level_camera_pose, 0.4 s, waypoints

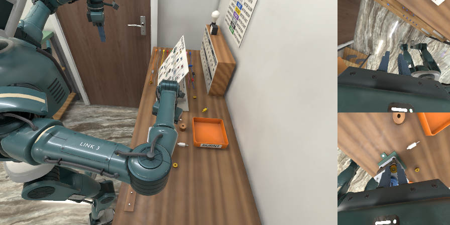R 27 566 454, 1 100 1, 90 0 -44, 18. L -302 363 840, 1 100 0, 23 0 -97, 23. Base. Camera 687, 5 72 69, 100 -7 0
R507641364501600501590500456018 L424591460501600500523500403023 B500500500

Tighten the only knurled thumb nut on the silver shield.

R507641363500600500522501402008
